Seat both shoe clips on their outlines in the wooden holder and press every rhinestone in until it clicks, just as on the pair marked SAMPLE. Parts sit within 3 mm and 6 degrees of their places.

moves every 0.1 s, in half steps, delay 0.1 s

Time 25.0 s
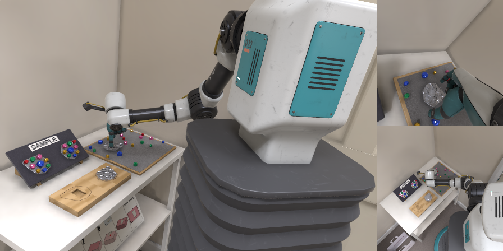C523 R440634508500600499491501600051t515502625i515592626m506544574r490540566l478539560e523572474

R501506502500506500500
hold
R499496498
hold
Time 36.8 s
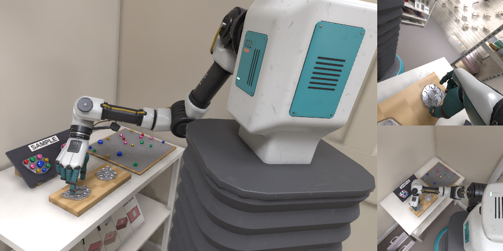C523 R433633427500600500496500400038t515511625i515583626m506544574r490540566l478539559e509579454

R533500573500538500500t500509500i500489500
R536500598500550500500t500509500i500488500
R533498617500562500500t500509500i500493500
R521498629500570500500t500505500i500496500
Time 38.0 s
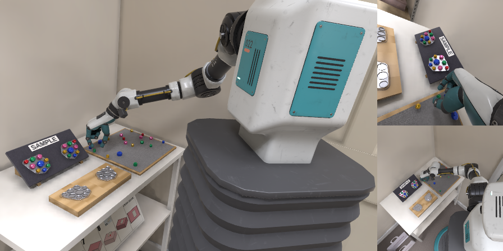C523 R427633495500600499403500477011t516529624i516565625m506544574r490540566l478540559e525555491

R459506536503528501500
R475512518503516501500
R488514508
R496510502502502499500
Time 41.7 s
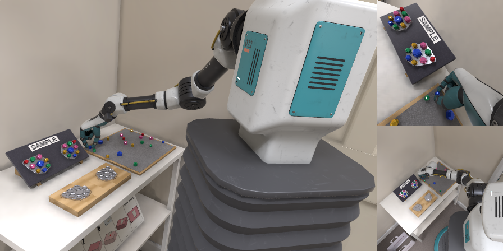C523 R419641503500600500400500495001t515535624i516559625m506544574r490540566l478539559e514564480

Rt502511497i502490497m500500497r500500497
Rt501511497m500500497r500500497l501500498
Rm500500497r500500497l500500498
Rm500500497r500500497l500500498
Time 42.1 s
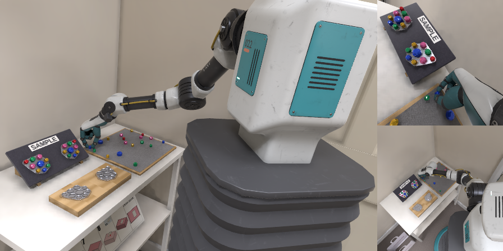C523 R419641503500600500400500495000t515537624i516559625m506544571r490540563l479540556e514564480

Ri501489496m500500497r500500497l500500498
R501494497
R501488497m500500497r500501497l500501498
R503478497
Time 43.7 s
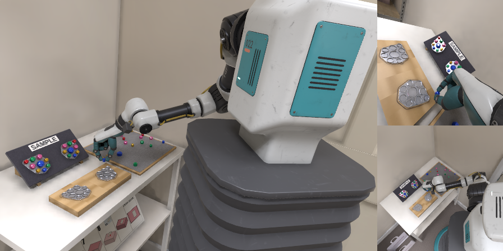C523 R444634467500600501400500495000t515537624i516559625m507545563r490543556l478542551e543564484

R548496427
R534494445
R521496464
R511498480
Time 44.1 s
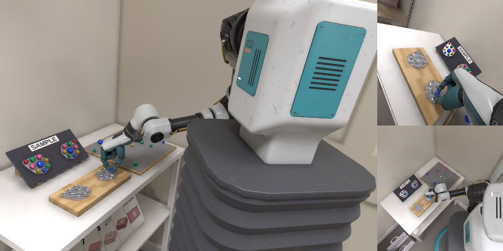C523 R453633453500600500400500495000t515537624i516559625m507545563r490543556l478542551e553571474

R505510491
R500518496
R498516496
hold
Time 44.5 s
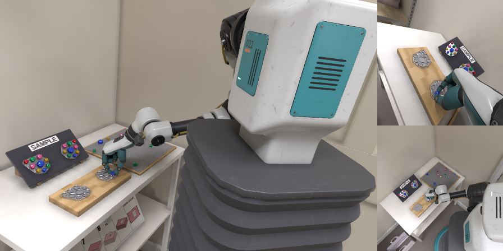C523 R454635452500600500400500495000t515537624i516559625m507545563r490543556l478542551e555573470

hold
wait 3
R497500499
hold
R497498499
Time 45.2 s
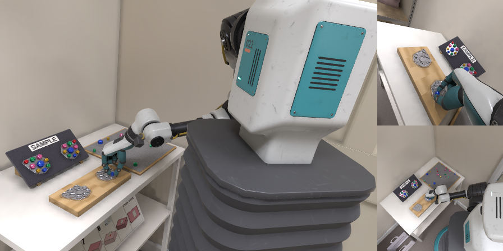C523 R454636452500600500400500495000t515537624i516559625m507545563r490543556l478542551e555573470

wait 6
R499500498500498500500
R498504496
R498504496
R498504496
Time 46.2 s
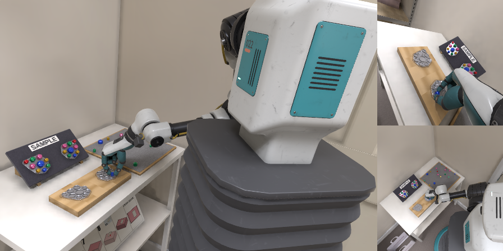C523 R454636452500600500400500494000t515537624i516559625m507545563r490543556l478542551e555573470

hold
R499500498
hold
Rt500506498i501493498
Rt500503499i501496499m500499501
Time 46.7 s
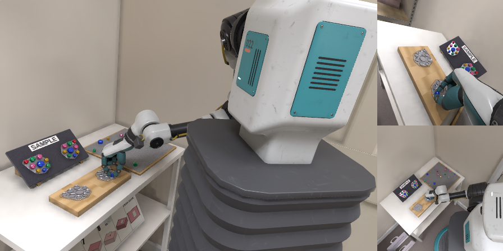C523 R454637452500600500400500494000t515537624i516559625m507545563r490543556l478542551e555574469

Rm500499502r500499501l501499501
Rt500504499m500499503r500499502l501499502
Rr500499502
hold
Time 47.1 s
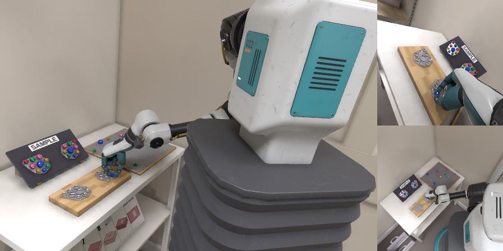C523 R454637452500600500400500494001t515536624i516559625m507544565r490542557l479541552e555574469

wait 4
Rt500502499i500498499
Rt501500500i500499500
Rt500498500i500502500
Rt500496500i500505500
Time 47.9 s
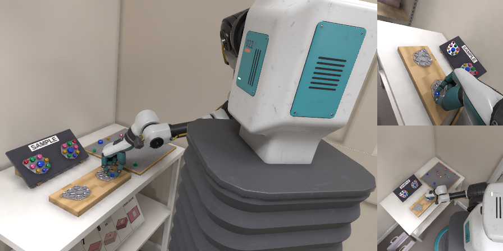C523 R454637452500600500400500494002t515535624i516559625m507544566r490542559l479541553e555574469

Rt500494500i499507500m500500502r500500502l500500502
Ri499507500r500500503l500498503
Ri498506500m500500502r500500504l501498503
Ri498505501m500500502l501498503
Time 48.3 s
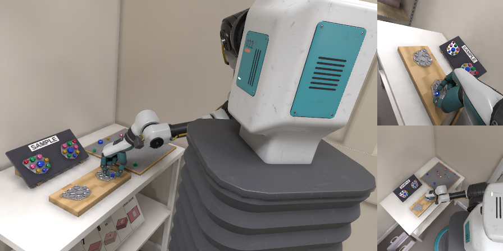C523 R454637452500600500400500494010t515529624i516564625m507544567r490541560l478540555e555574469

Ri499504501m500500502r500500502l500500502
Rm500500502r500500502l500500502
Rm500500502r500500502
Rm500500502l500500502
Rm499500502r500499501
R497498499500500500500m499500502r500499501
R499482498m500500502r500499501
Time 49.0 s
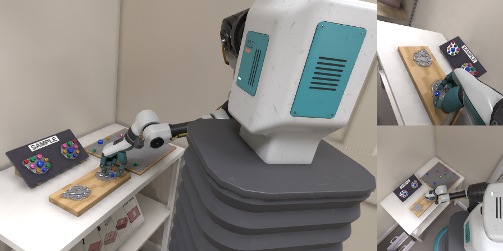C523 R454637452500600500400500494012t515528624i515567625m507544571r490541565l479539559e555574469

R499466498500502500500m500500502
R502466504500508500500i500497500
R505478515500516500500
R512492532500530500500
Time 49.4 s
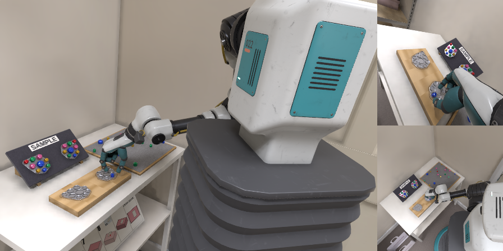C523 R454633452500600500400500496013t515528624i515569626m506543574r490540566l478539560e555571473

R517496547500544500500i500498500
R524498566500560500500
R529500579500572500500
R533504592502578499500
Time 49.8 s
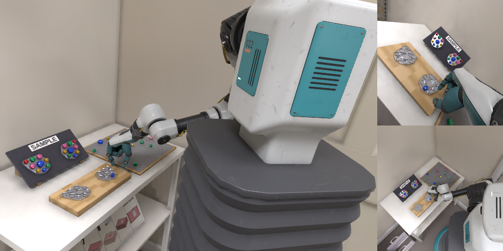C523 R457632462500600499403500524012t515528624i515566626m506543574r490540566l478539560e557567477

R538510602502580499500
R540514612502582499500
R544516621502582499500
R546510626502580499500
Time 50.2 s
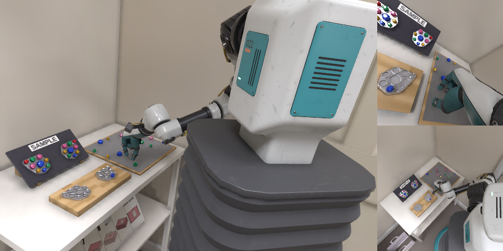C523 R465634482500600499430500571011t515528624i515566626m506543574r490540566l478539560e557560484

R548504630502574499500
R545500622502564499500
R541498609500552500500
R533496586499540498500
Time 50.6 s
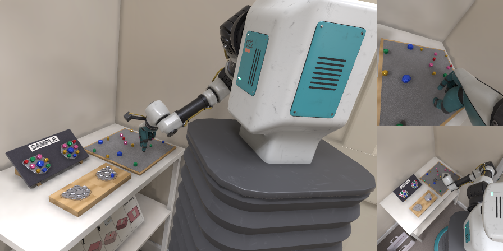C523 R474636507499600500473500596011t515528624i515566626m506543574r490540566l478539560e550546496

R525496564501528497500
R514500540502516499500
R508504523502508499500
R504504509
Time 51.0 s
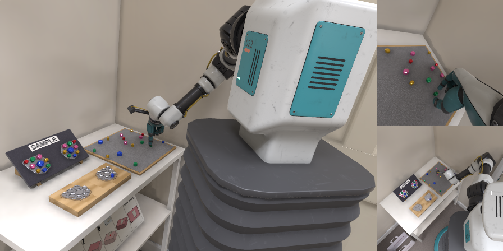C523 R479636522499600500493500600011t515528624i515566626m506543574r490540566l478539560e544536502

hold
R499496498500500500500
R498496496
hold
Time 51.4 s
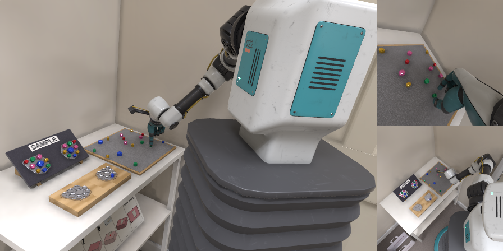C523 R479637523500600500495500600011t515528624i515566626m506543574r490540566l478539560e544538501

hold
hold
R499494498
hold
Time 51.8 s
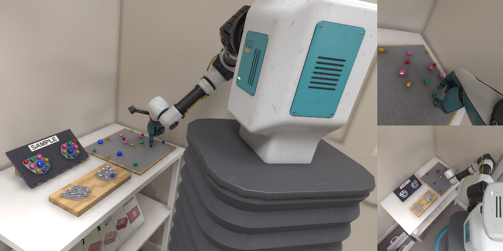C523 R479637523500600500495500600011t515528624i515566626m506543574r490540566l478539560e544538501

hold
hold
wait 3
R501506497
R503516497
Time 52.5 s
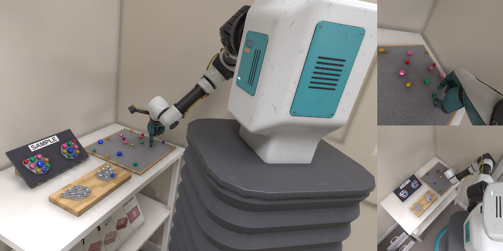C523 R479637523500600500495500600011t515528624i515566626m506543574r490540566l478539560e544537501

R502520495
R500514496
R498506496
hold
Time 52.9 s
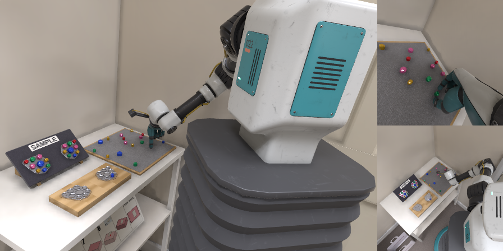C523 R480641523500600500495500600011t515528624i515566626m506543574r490540566l478539560e547545498

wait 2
Rt500505500i501493500
hold
Rt500505500i501493500
Rt500504500i500493500
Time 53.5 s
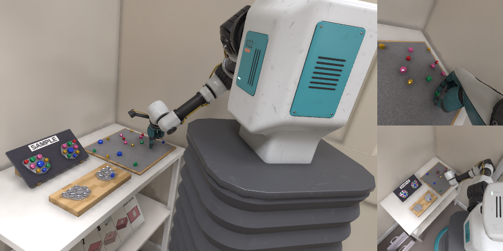C523 R480641523500600500495500600006t515532624i516561626m506544574r490540566l478539560e548545497

Rt500504500i500493500
R499498498t500502499i500496498
Rt501506498i502492497m500500499r500500499l501501499
Rt501511496i502489495m500500497r500500497l501500497
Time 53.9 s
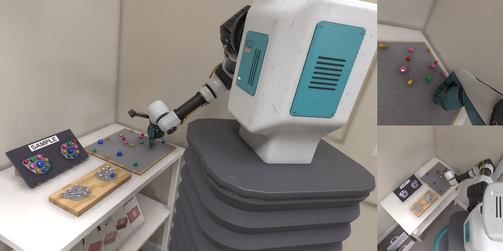C523 R480641523500600500495500600002t515533625i516557627m506544574r490540566l478539560e548545497

Rt501513496i502489496l501500497
R499496498i501488496m500500497r500500497l501500497
Ri502488496m500500497r500500497l501500497
Rm500500497r500500497
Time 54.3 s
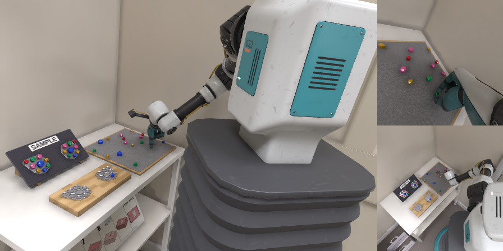C523 R480641523500600500495500600001t514534624i516556626m506544571r490540563l479539557e548546497

Rt502512497m500500497r500500497l500500498
R499494498
R499488498m500500497r500501497l500501498
R498480496
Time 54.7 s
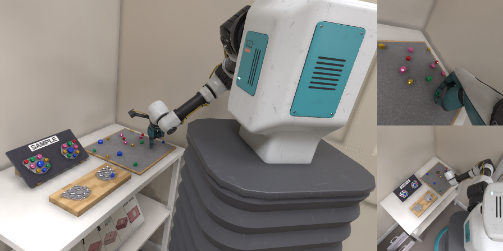C523 R480641523500600500495500600001t514534624i517556626m506544567r490540559l479539554e548545497

R493472490500496500500t503512496m500500497l500501498
R482468480500492500500
R469466466499486498500m500501498r499501499l500501499
R457468449499480498500
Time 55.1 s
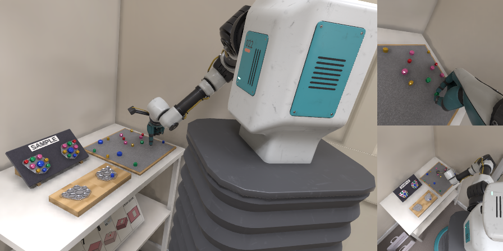C523 R478637521499600500492500600000t514534624i517556626m506544564r491541557l479540552e545538501

R445472428500470500500
R434476409500464500500r500502499l500501500
R431486393500458500500
R431492382500454500500
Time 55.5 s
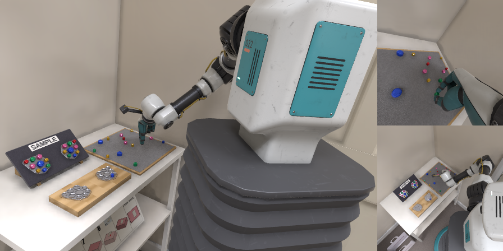C523 R468632508500600500474500597001t515534624i517556626m506545563r490542556l478541551e545543499

R438498374500452500500
R443498370501452502500
R453500368501452502500
R462498368500452500500
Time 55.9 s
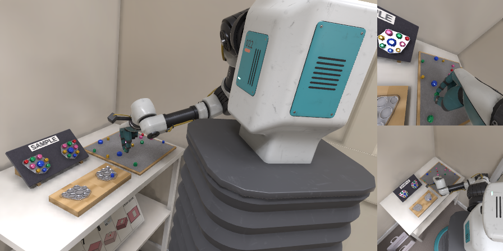C523 R456631484500600500445500583001t515534624i517556626m506545563r490543556l478542551e548568479

R471498375500454500500
R479498386500460500500
R486500407500468500500
R493500431500478500500
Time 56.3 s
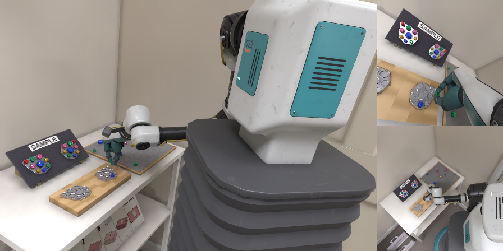C523 R450631459500600500422500563001t515534624i517556626m506545563r490543556l478542551e549582456

R497508455498486501500
R499514474498492501500
R501522488t504512497
R500524496500498500500
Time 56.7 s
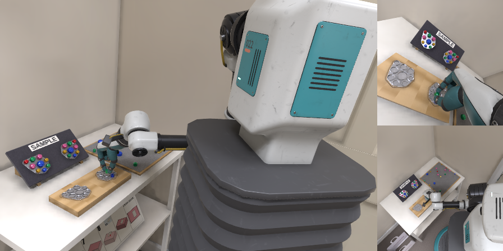C523 R449632449500600500415500553001t515534624i517556626m506545563r490543556l478542551e550585446

R499516498
hold
hold
hold
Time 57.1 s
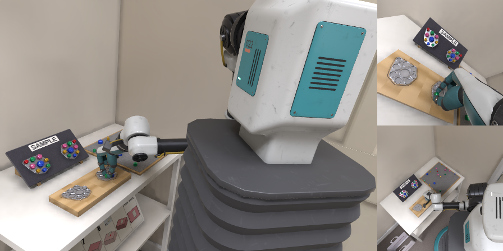C523 R449636449500600500415500552001t516534625i517556626m506545563r490543556l478542551e550585445

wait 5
R499500498
Rt501512496i501489496
hold
hold
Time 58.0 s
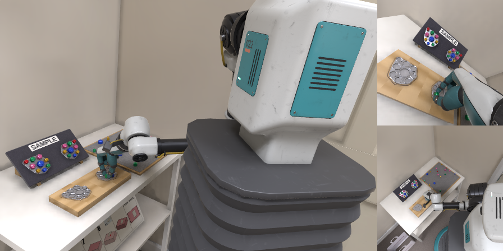C523 R449636449500600500415500553001t516534625i517556626m506545563r490543556l478542551e550585445

hold
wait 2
R500498500
R499500503
R498502501
